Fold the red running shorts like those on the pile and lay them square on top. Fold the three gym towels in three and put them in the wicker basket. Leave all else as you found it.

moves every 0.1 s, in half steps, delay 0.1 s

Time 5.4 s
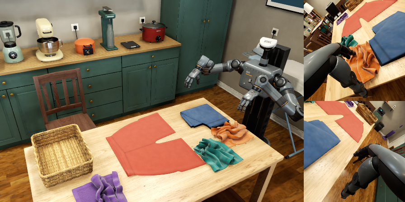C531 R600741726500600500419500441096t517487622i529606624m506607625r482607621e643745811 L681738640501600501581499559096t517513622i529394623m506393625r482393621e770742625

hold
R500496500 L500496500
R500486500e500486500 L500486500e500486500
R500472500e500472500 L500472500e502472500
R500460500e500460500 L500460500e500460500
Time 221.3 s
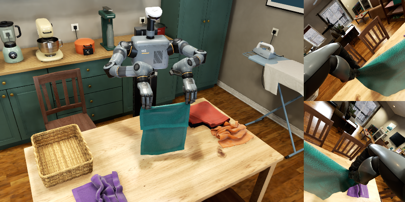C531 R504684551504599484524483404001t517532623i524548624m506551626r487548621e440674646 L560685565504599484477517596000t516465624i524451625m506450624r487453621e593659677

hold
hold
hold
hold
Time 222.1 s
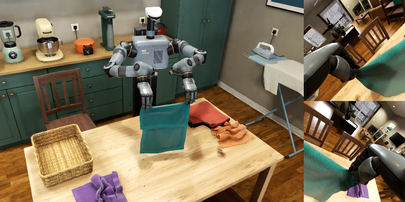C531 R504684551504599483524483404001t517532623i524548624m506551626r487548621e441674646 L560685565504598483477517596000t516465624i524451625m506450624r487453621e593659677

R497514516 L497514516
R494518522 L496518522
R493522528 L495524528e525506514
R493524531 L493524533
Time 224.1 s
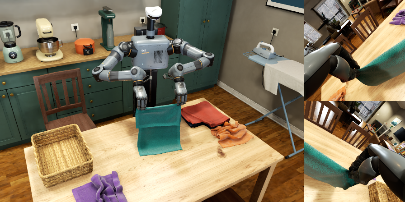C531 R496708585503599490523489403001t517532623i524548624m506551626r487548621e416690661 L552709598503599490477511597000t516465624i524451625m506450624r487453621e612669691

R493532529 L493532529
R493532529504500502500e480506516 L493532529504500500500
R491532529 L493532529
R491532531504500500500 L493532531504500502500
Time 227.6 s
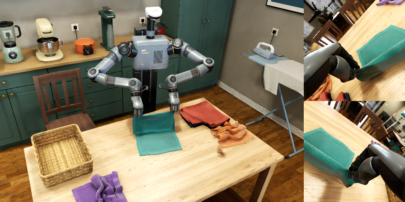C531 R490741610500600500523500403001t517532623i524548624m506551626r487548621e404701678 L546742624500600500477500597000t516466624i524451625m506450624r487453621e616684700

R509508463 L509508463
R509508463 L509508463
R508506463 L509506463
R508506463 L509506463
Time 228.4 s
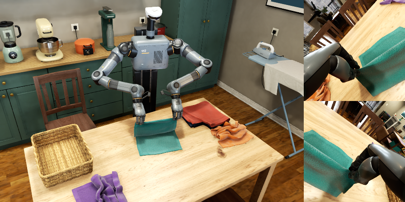C531 R494744594500600500523500403001t517532623i524548624m506551626r487548621e413702670 L550746607500600500477500597000t516466624i524451625m506450624r487453621e611684694

R508508463 L509508463e485496485
R508510463 L509510463
R509512463 L509512463
R507514465 L509514465
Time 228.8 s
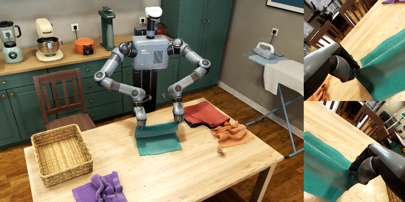C531 R496746586500600500523500403001t517532623i524548624m506551626r487548621e418702666 L552748599500600500477500597000t516466624i524451625m506450624r487453621e607684691

R507514465 L509516467
R507518469 L509518467
R507518469 L509520469
R507522471 L507522471
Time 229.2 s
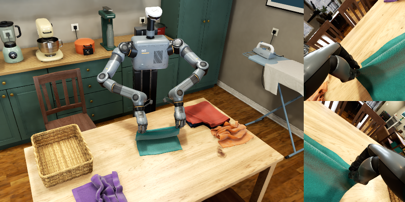C531 R498750578500600500523500403001t517532623i524548624m506551626r487548621e424702663 L554751592500600500477500597000t516466624i524451625m506450624r487453621e603686688

R507524471 L507524471
R507528472 L507526472
R506528474 L506528474
R504530476 L506532476
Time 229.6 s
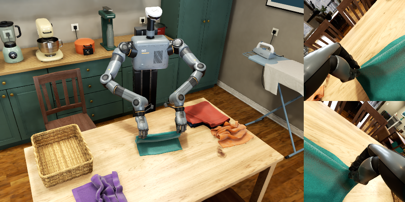C531 R499756572500600501523500403001t517532623i524548624m506551626r487548621e430703661 L555757585500600500477500597000t516466624i524451625m506450624r487453621e598688685

R504530478 L506532478
R504532480 L506532480e475508490
R504532482 L506534482
R503534484 L506534482
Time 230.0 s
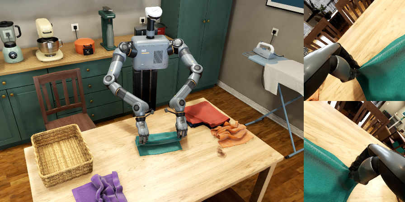C531 R500762567500600501523500403001t517532623i524548624m506551626r487548621e435704660 L557764581500600500477500597000t516466624i524451625m506450624r487453621e592691683

R501532488 L503530486
R501526490 L503526490
R501518492 L503520494
R502514496 L502514496
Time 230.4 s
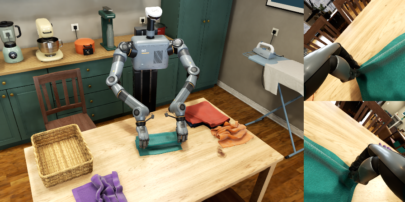C531 R501769564500600500523500403001t517532623i524548624m506551626r487548621e440705659 L557770578500600500477500597000t516466624i524451625m506450624r487453621e586693681

L500508500
hold
hold
hold
R498504502 L500504500
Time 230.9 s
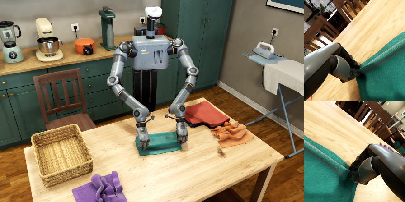C531 R501770564500600500523500403001t517532623i524548624m506551626r487548621e442706659 L557772578500600500477500597000t516466624i524451625m506450624r487453621e585694681

R498510502 L500508500
R500512502 L500512502
R500512502 L500510502
L500506502
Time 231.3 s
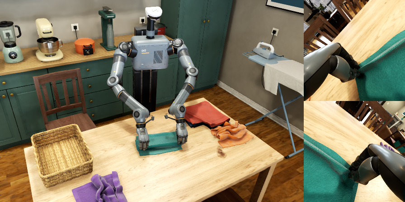C531 R501772564500600500523500403001t517532623i524548624m506551626r487548621e442706659 L557774578500600500477500597000t516465624i524451625m506450624r487453621e584695681

L500502502
hold
hold
R500500498t504532487 L500500498t505465484r500499500
R500498496t502521493i499494497m500498497r499509502 L502498496t503478492i499507497m500499499r499491501
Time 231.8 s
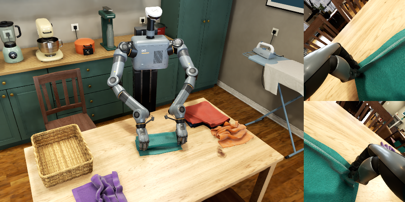C531 R501773564500600500523500403001t517532623i524548624m506551626r487548621e443707659 L557774578500600500477500597000t516465624i524451625m506450624r487453621e584696682

R501498494t500497500i502518503m500514500r498524502 L503498494t501505500i501485502m500486501r498476502
R501498494t500479501i503534502m500533501r497534501 L503496494t500523500i503469500m500469500r497469501
R501496494t500473501i503529500m500528500r498523499 L501496494t501528500i503469499m500471500r498478499
R502496496t500480500i502516498m500515498r499510498 L501496494m500482500
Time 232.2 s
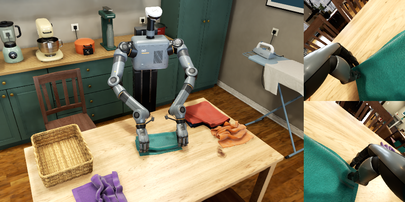C531 R501773563500600500523500403033t517523624i526571627m506573627r485575623e444706659 L558774577500600500477500597031t517477624i526430626m506429625r485426623e583696681

R502496496t500492499i501508498m500506498r499505498 L500496496t500508500i501492499m500493500r499493498
R500496496t500499499 L500496496
R500496496 L500496496
R500496496 L500496496
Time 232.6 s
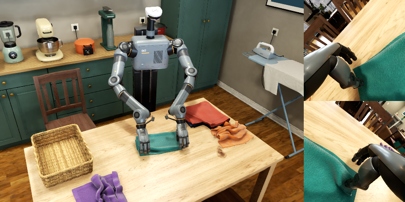C531 R501772562500600500523500403057t517510623i527583625m506583624r484583621e444706658 L558773576500600500477500597057t517490624i527416625m506417625r484417621e582695681

R502496496 L500496496
R502496496 L500496496
R502496498 L500496498
R502494498 L500496498
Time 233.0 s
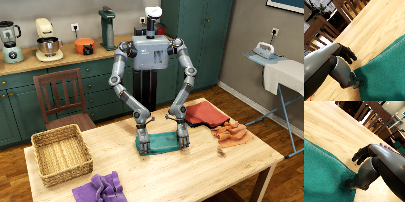C531 R502771561500600500523500403057t517510623i527584624m506584624r484583621e445705658 L558772575500600500477500597057t517490624i527416625m506417625r484416621e581695680

R500494496 L502496496
R500494496 L500494496
R500494498 L500494498
R500494498 L500494498
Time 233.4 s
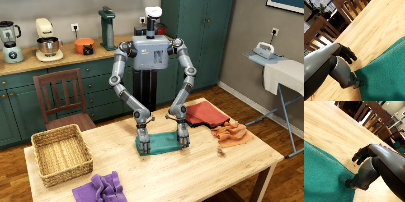C531 R502770561500600500523500403057t517510623i527584624m506584624r484583621e446705658 L558771574500600500477500597057t517490624i527416625m506417625r484416621e581694680

hold
hold
hold
R501504516t500504500i500495500m500495500r500496500e482502504 L491504513t500495500i500505500m500504500r500505500
R501508532t500510500m500498500 L479508526t500492499m500503499
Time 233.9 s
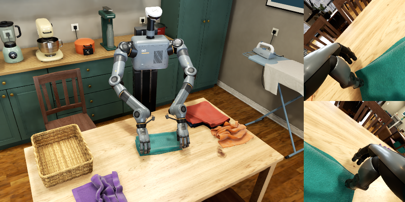C531 R502769560500600500523500403057t517510623i527584624m506584624r484583621e446704657 L558771574500600500477500597057t517490624i527416625m506417625r484416621e581694680

R500510538t500503500i500498500r500498500 L477510534t500499500i500502500m500502500r500502500e525502510
R501508536t500505500i500497500m500498500r500498500 L477508530t500496500i500503500m500502500r500501500
R500506522t500498500i500499500 L486506519t501486498i499509499m500505499
Rr500499500 Lt500496500i500502500m500501500
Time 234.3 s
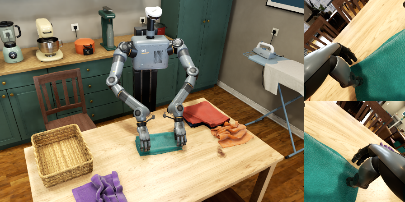C531 R502771567500600500523500403048t517516623i527580624m506581624r484580621e440707660 L554773580500600499477501597049t517486624i527421625m506420625r484420621e585695682

Lt500504500i500498500
hold
hold
R498502504 L498502504i500499500
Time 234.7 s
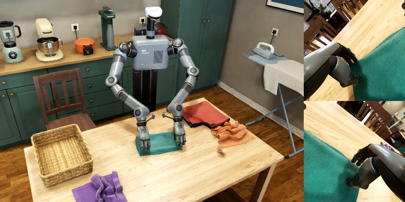C531 R502772568500600500523500403047t517515623i526579624m506579624r485579621e439707661 L553773581500600500477500597045t517483624i526422624m506421624r485421621e586695682

R497508506 L497508506
R497514506 L499514506
R499518506 L499518506
R500520504 L500520504
